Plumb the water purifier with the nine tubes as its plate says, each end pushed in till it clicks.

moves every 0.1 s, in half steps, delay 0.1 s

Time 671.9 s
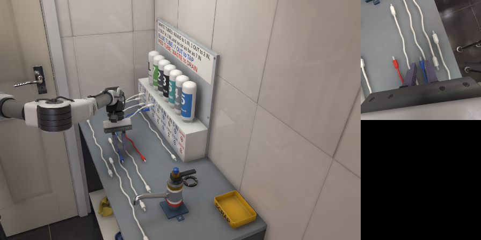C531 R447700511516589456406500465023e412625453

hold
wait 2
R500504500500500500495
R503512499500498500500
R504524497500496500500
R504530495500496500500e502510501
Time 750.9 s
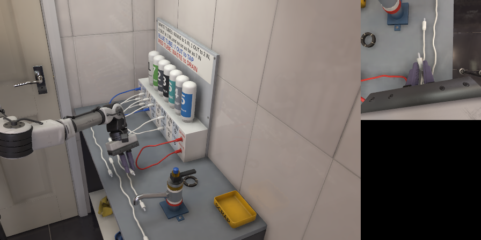C531 R460696479532588466427500432012e392627425

R452466606502442501500e509480513
R491472608502442501500e527486531
R531478603500442500500e538494540
R572490585500442500500e538506540
R597500570502442501500e533516533
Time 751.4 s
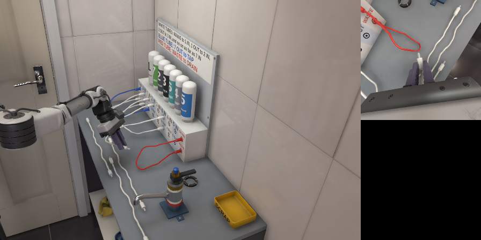C531 R455688507544589487474499404012e398623432

R609510559502442501500e531522532
R609518554501442498500e532530535
R607534551501442498500e533540538
R599548547501444498500e536550546
R585554540501452498500e532550544
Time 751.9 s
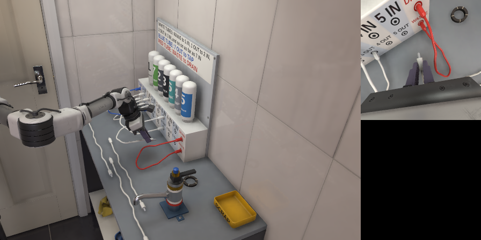C531 R479692520544589508519500402012e404629439

R567550532501464498500e526542539
R542534520500480500500
R523524508
hold
R503504499
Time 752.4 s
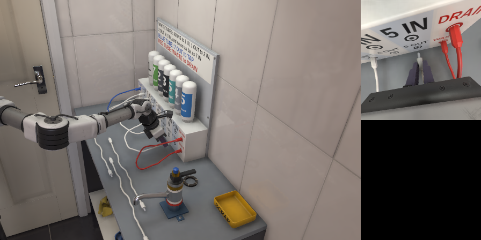C531 R493702528540589520545500411012e410637449

hold
hold
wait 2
R505500503
R511500505
R516500508
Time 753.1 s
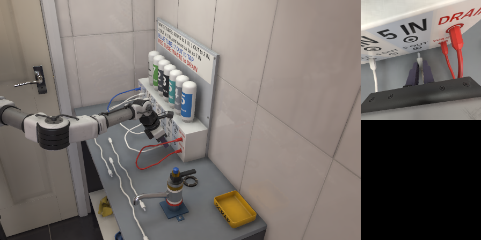C531 R494702528540589520544500410012e411638450

R518500509
R520500509
R520500509501500498500
R525500512
R529502514502500496500
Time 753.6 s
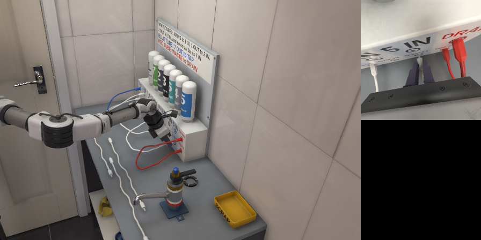C531 R498702530540589520545500411012e413639453

R530502512503500495500
R530502512
R526502510
hold
R519502507
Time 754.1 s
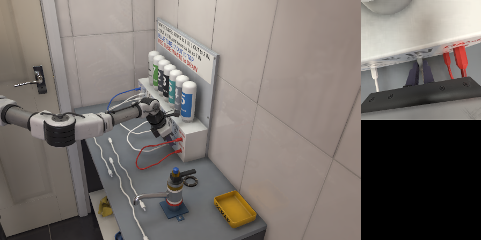C531 R499702531539590520545500411012e414639456

R512502503
R502502501503500495500e494494488
R496500498
R495500497
hold
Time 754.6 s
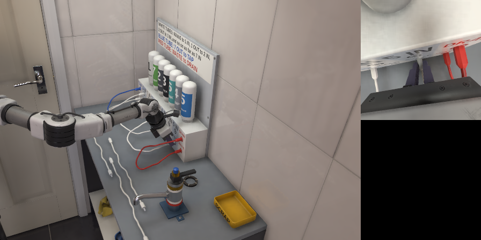C531 R499702531541589520545500411012e413638454

hold
hold
hold
R495500497499500502511
hold
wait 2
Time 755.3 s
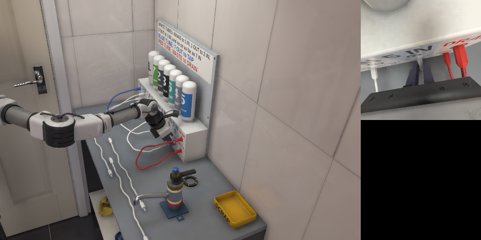C531 R499702531541589521545500411013e413639454

hold
hold
R498496499
R495490497
R484478492500492500500
R467464485500478500500
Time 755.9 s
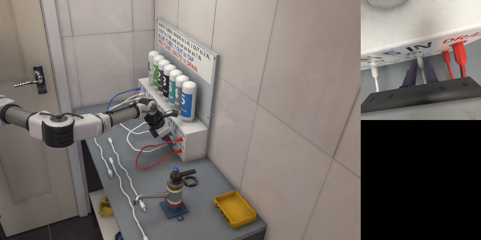C531 R498701530541589520545500411023e413638453

R449456478500462500500
R434458471500450500500e462490431
R422470469500442500500e456496430
R416482467502438501500e452506433
R413488468502438501500
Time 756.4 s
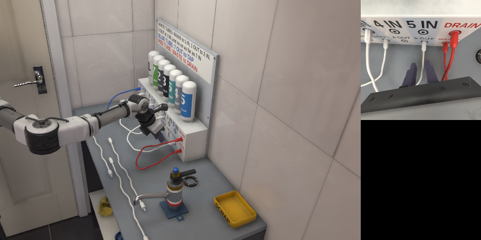C531 R485692524532589532572499430023e405636439

R412496465502438501500
R412500467500438500500
R412502465500438500500e459522461
R412500467500438500500e463518467
R412500467499438502500e464518469
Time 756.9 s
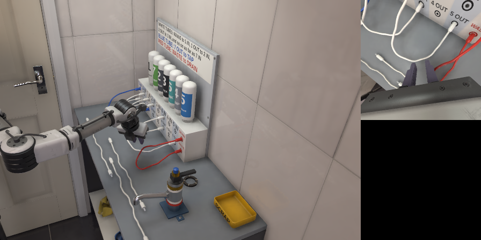C531 R461691515509589545598499482023e391641424

R410504471499438502500e466514473
R409508472499438502500e469514476
R422522478501442503500e478520485
R443544484501448503500e494528499
R467552491499462502500
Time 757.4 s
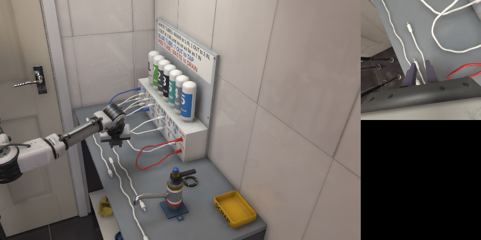C531 R440693508485589544595500533023e384646419

R486540496
R496522500
R500508500500500500500
hold
hold
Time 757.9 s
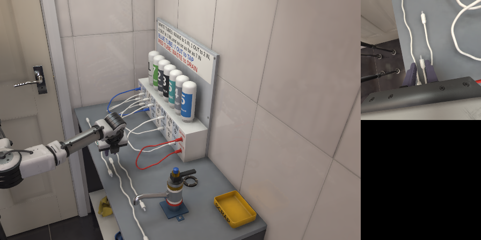C531 R437701507479589541590501544023e384649420

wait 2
R500508500500500500495
R502518501
R502534501
R502542501500502500500
R502542501e497514501
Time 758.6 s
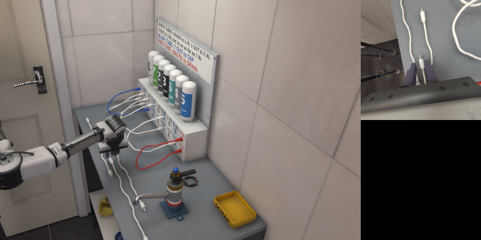C531 R437704507479589541590501544018e384651420

R503534499
R500524500
R500514500
R500506500
hold
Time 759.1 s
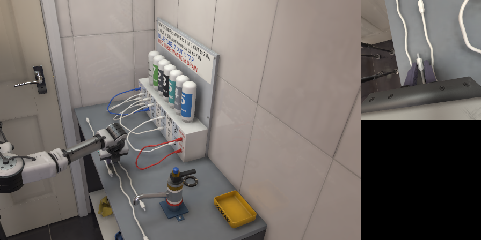C531 R437712507480589541590501543018e384655421

R500502500500500500482
hold
hold
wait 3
R500496500
R498484504
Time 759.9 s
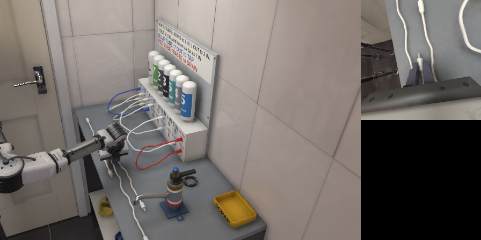C531 R437712507480589541590500543012e384655420

R492460516
R484440534
R469432565e525466512
R458436593500502500500e536464522
R458444606500518500500e538470527
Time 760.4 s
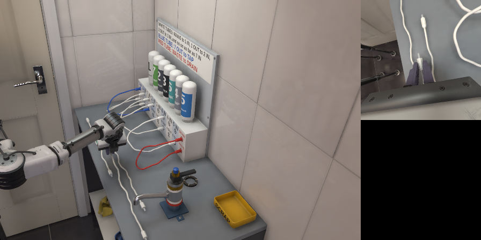C531 R434701514480589541590500543012e387650421

R474452607502536501500e537470529
R509456593502550501500
R550458577502556501500
R585462549502560501500
R603470526502562501500e529464532
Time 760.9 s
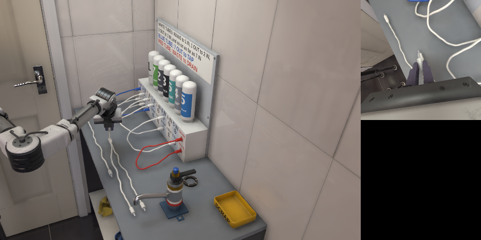C531 R435688539496589545600501509012e399640432

R612470511501562498500
R613470505501560498500
R613468500501560498500e524462533
R610472497500560500500
R604494496498560499500
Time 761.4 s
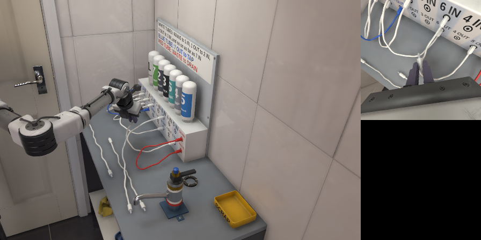C531 R460681542517589543592501462012e404633438

R597524495498560499500
R580560498501560498500e526506543
R563586499501558498500e523518540
R544592501498550499500e521528539
R530584501498540499500e519532535
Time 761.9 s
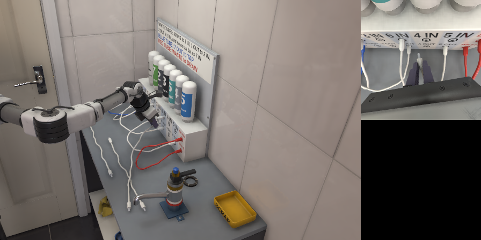C531 R483691542538588527558500419012e412633451

R518560500498526499500e513522524
R510538498500512500500
hold
R500504500
hold
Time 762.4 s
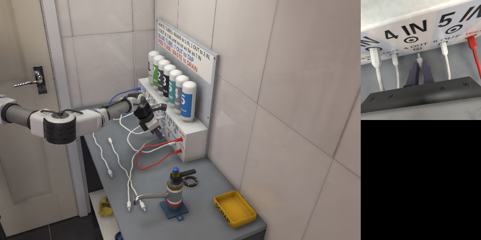C531 R487702542542588521545500411012e413637455

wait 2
R505502503
R511502505
R514502509
R516500508
R520500509
